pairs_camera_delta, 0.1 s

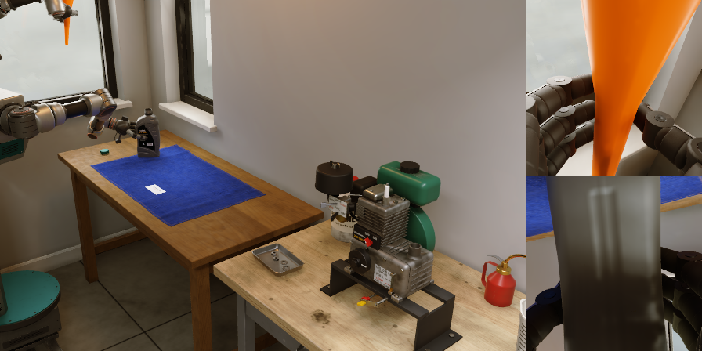R -590 -204 2857, 93 32 17, -3 -40 92, 59, tips 0 -39 145, 23 38 147, 0 38 147, -23 40 147. L -944 -773 2745, -11 -13 99, 99 -4 11, 25, tips 0 22 144, 23 -22 146, 0 -20 146, -23 -21 146. Base. Camera 1060, 0 -92 -40

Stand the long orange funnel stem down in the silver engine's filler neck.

R: position x=+0 y=+0 z=+0 grip=-16 thumb thumb_x=+0 thumb_y=+5 thumb_z=+0 index index_x=+0 index_y=-1 index_z=+0 middle middle_x=+0 middle_y=-2 middle_z=+0 ring ring_x=+0 ring_y=-1 ring_z=+0 | L: position x=+0 y=+0 z=+0 grip=-15 thumb thumb_x=+0 thumb_y=-22 thumb_z=-8 index index_x=+0 index_y=+15 index_z=-5 middle middle_x=+0 middle_y=+13 middle_z=-4 ring ring_x=+0 ring_y=+13 ring_z=-4 | base forward=+0 left=+0 turn_left=+0.0
